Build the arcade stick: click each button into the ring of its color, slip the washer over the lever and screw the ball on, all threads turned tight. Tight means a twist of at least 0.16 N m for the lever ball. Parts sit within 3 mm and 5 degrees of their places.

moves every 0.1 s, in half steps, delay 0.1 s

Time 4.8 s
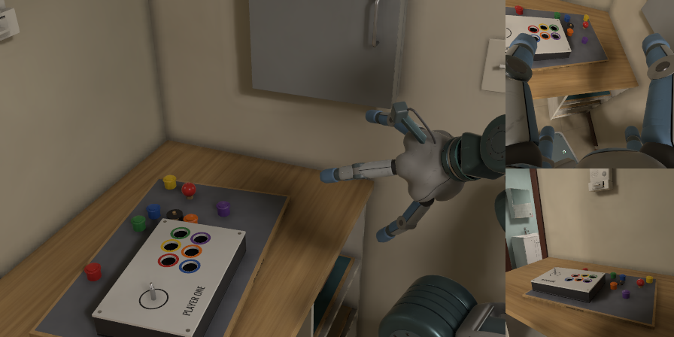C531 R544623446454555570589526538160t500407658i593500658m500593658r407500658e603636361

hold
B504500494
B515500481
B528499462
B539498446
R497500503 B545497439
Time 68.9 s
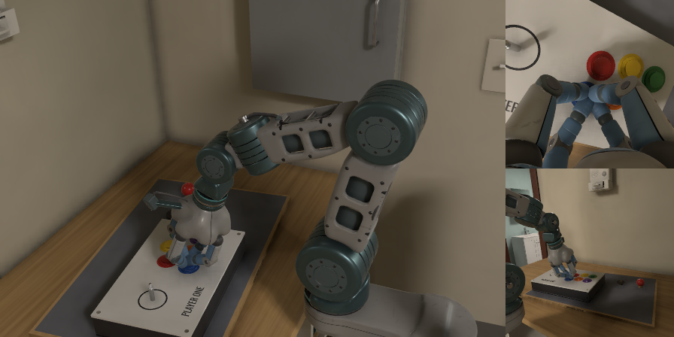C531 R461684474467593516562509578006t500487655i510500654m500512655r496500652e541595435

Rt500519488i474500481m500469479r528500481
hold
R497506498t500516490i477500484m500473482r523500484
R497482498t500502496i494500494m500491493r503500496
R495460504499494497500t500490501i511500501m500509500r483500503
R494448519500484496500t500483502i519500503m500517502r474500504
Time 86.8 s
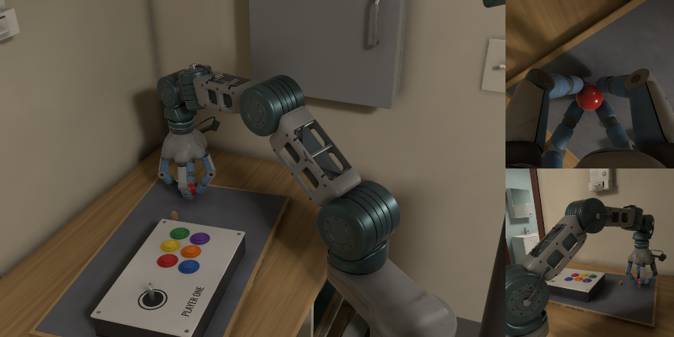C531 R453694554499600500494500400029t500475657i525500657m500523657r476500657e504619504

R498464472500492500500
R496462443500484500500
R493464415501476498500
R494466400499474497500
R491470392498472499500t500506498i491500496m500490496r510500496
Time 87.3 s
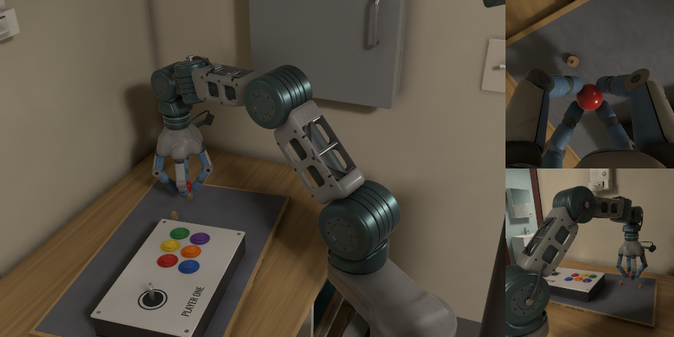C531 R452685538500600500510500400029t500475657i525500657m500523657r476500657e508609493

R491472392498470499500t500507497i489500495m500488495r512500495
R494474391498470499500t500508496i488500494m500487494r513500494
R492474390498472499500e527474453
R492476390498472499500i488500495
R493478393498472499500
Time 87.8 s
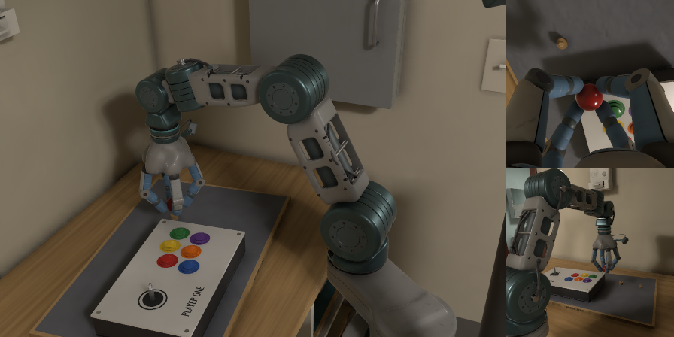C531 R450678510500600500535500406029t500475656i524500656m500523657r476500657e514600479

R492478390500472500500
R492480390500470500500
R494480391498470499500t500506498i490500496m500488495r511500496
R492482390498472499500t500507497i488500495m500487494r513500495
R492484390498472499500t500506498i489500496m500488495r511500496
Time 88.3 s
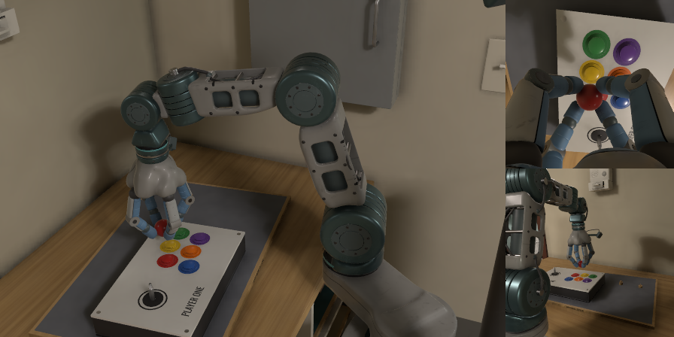C531 R448673481500600500559500419029t500475656i524500656m500523657r476500657e518596468

R492484390498472499500t500505499i492500497m500491497r509500497
R492488395499470497500m500491496
R492494404500472500500t500505498r509500496
R495502422500476500500
R497506445498480499500
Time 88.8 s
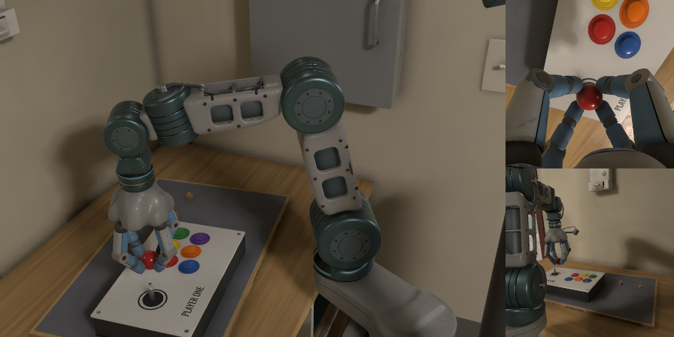C531 R446671455500600501577500436029t500475657i524500657m500523657r476500657e517595460

R498508472498486499500
R499506493
hold
hold
hold
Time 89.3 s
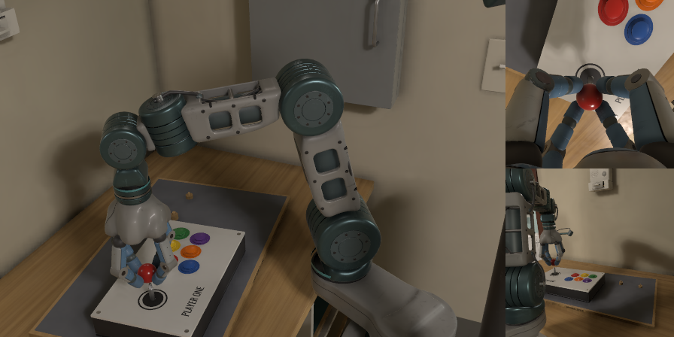C531 R446672451500600500581500441029t500475657i524500657m500523657r476500657e516596459

R502504501
R503510499499500502500
R503512499
R502512501
R500512500
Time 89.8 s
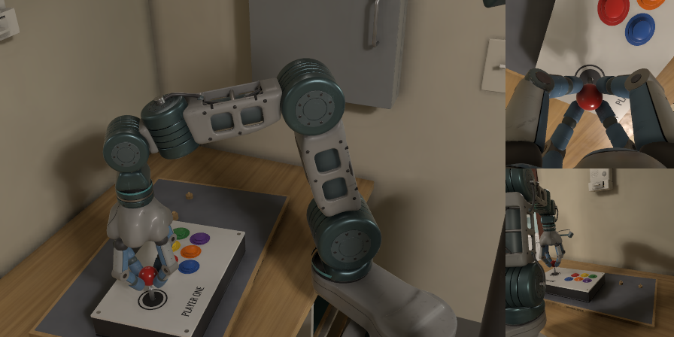C531 R446674451500600500581500441029t500475657i524500657m500523657r476500657e517596460

R500508500
R500504500
Rt500506498i491500496m500489496r510500496
Ri490500495m500489495r511500495
hold
Ri490500496
R500500500500526500500t500505498i492500497m500491496r509500496
R500500500500568500500
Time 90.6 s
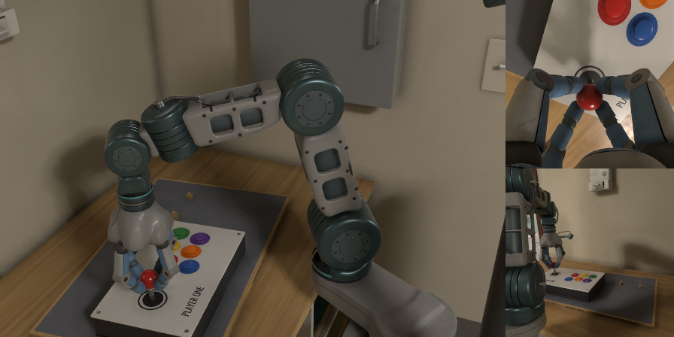C531 R446676451500600500580500440029t500475657i524500656m500523657r476500657e517596459

R500500500500600500500
R499500502500610500500t500506498i491500496m500490496r510500496
R499500502498612499500t500507497i489500495m500488495r512500495
R502500501498612499500i488500495m500487494r513500494
R502500501499612497500
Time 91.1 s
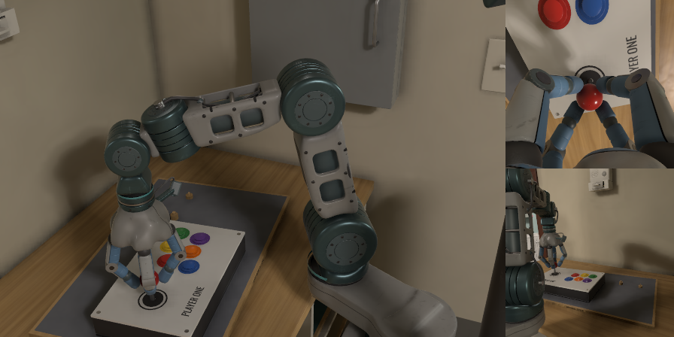C531 R446676451499600499502499400029t500475657i524500656m500523657r476500657e517595458

R500500500501614498500t500507497e496500498
R502500501501614498500
R502500501500612500500
R502500501498612499500
R502500501498612499500
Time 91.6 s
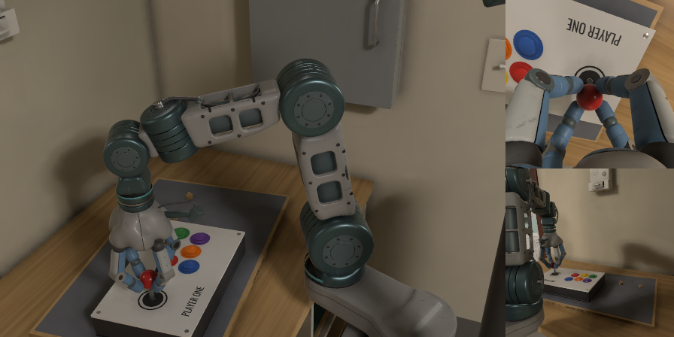C531 R446676451499600500415499447029t500475657i524500656m500523657r476500657e517594456

R502500501498612499500
R503500499500612500500
R501500498500612500500
R501500498498612499500
R501500498498612499500
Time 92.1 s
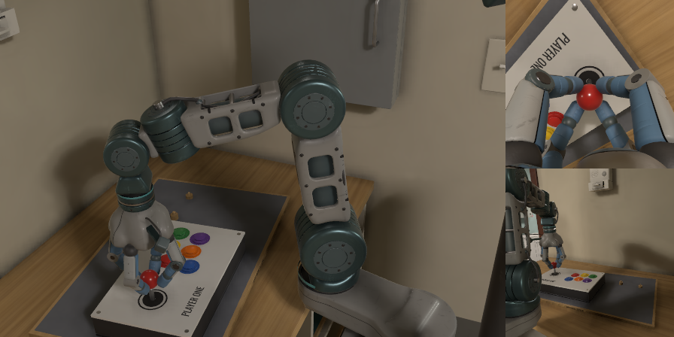C531 R446676451499600500410499544029t500475657i524500656m500523657r476500657e517594453

R501500498500612500500
R501500498501612498500
R501500498498612499500
R501500498500612500500
R501500498500612500500
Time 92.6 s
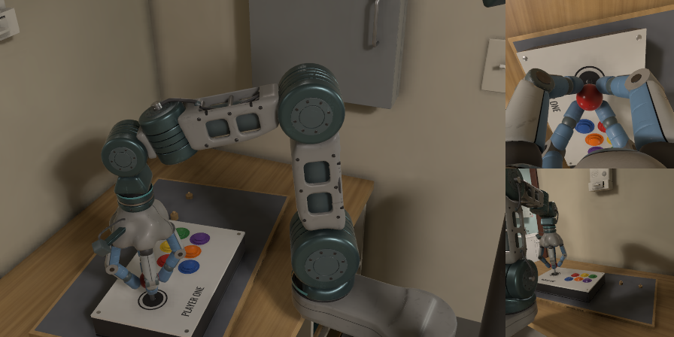C531 R446676451500600499491501600029t500475657i524500656m500523657r477500657e517594448

R500500500500612500500e499500488
R500500500500612500500
R498500499500612500500t500504499i494500498m500493498r506500498
R498500499500612500500t500501500i501500500m500501500r501500500
R498500499500588500500t500498500i502500500m500502500r498500500
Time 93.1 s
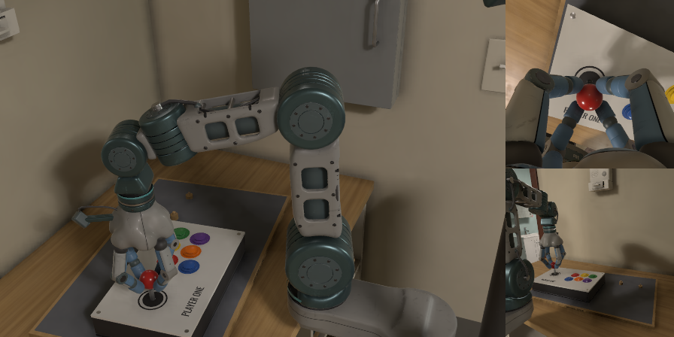C531 R446676451500600500580500560029t500475657i525500657m500524657r476500657e516594444

R500500500500544500500t500496500i504500500m500504500r496500500
R500500500500512500500
Ri503500500
Rt500498500m500503500r497500500
R500500500500492500500i502500500m500503500r497500500
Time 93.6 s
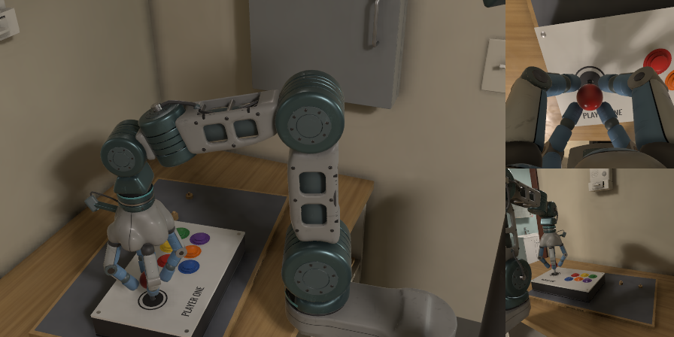C531 R446676451500600500594501534037t500471657i529500657m500528657r472500657e516594442

R500500500500454500500m500503500
R500500500500412500500t500499500
R500500500500390500500i501500501
R500500500500384500500
R500500500499384502500
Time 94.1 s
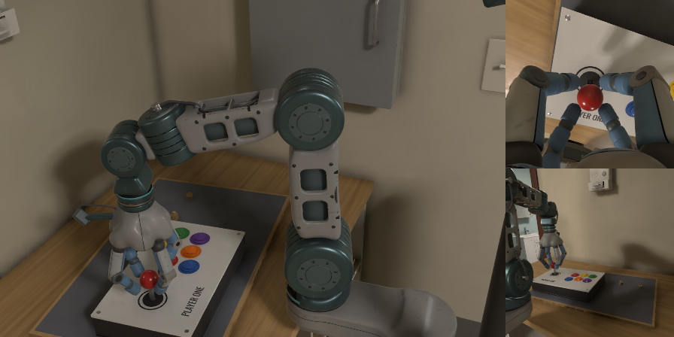C531 R446676451500600500556500583042t500469657i531500657m500531658r469500657e516594446

R499500502499386502500
R501500503500386500500
R500500500500384500500
R500500500500384500500e501500525
R500500500499386502500
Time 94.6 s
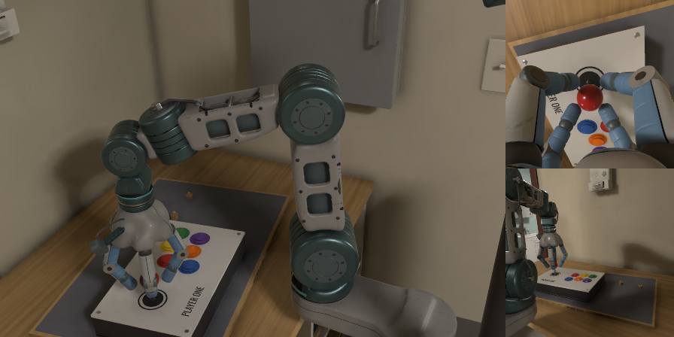C531 R446676451500600500465500594042t500469657i531500658m500531658r469500657e516594450

R502500501500386500500
R500500500500386500500
R498500499500386500500
R500500500499384502500
R500500500500384500500
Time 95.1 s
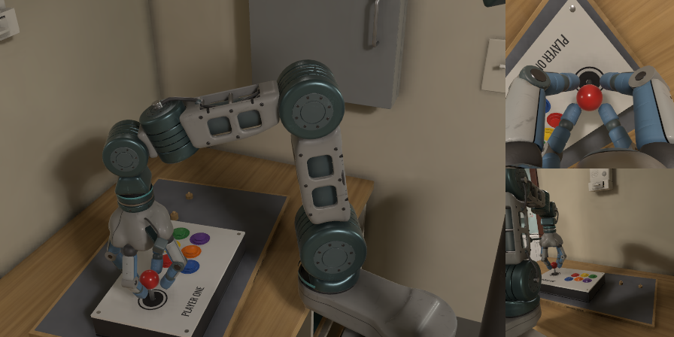C531 R446676451500600499400500507042t500469657i531500658m500531658r469500657e517594455

R500500500502386501500
R500500500502386501500
R502500501500386500500
R500500500500386500500
R500500500500384500500
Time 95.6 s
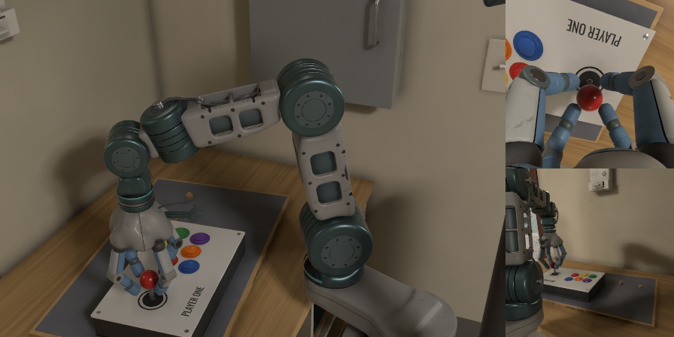C531 R446676451500600500444499417042t500469657i531500658m500531658r469500657e516595457

R500500500500384500500
R500500500499386502500
R500500500499386502500
R501498498502384501500t500504501i494500500m500495500r505500500
R500498500502384501500
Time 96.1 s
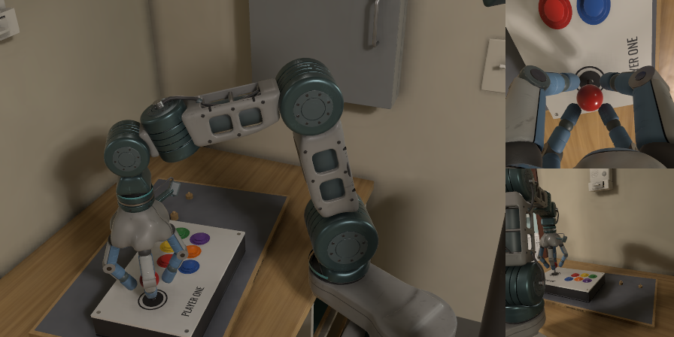C531 R446676451500600499544499410042t500469657i531500658m500531658r469500657e516595459

R500500500500400500500t500504500i494500500m500495500
R501502503500478500500t500506500i494500500m500495500r505500500
R500500500500562500500t500502499i497500499m500498499r502500499
R499500497500608500500t500504498i494500497m500494497r506500497
R500500500500616500500t500507496i489500494m500489495r511500495
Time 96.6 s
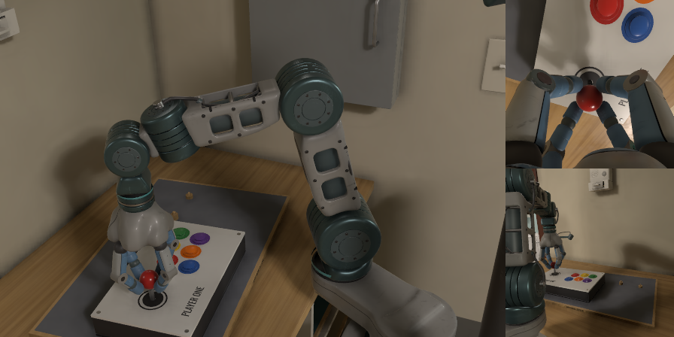C531 R446676451500600500561500420031t500475658i525500658m500525658r474500658e516595459

R500498500500616500500t500509496i486500493m500487494r513500494
R500498500500616500500e503500499
R500498500500616500500
R500498500500614500500
R500498500498614499500t500507497r512500495
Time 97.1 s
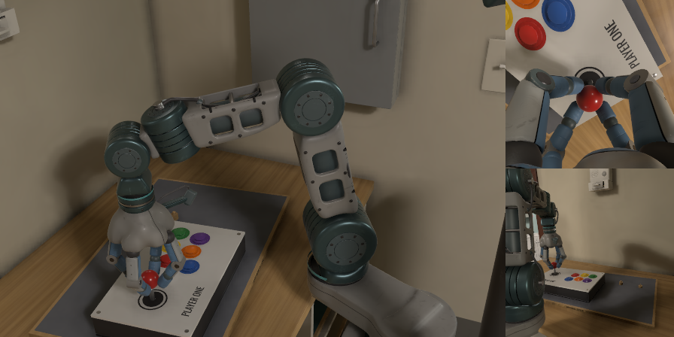C531 R446676451499600500461500408029t500476657i523500657m500524657r476500657e517595458

R500498500498616499500
R500498500500616500500
R500498500500616500500
R500498500498614499500
R500498500498614499500
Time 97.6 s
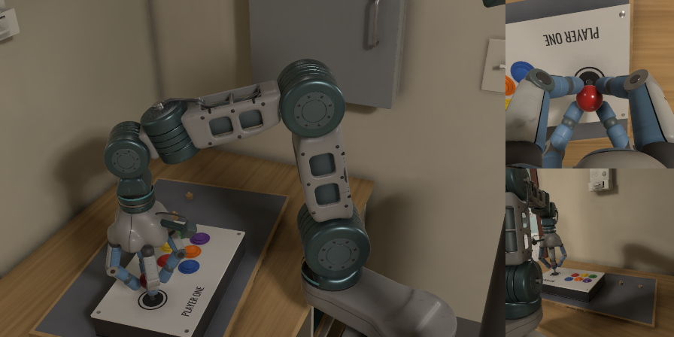C531 R446676451499600500401499488029t500476657i523500657m500524657r476500657e517594455

R500498500500616500500
R500498500500616500500
R500498500498614499500
R500498500498614499500e500500491
R500498500500616500500
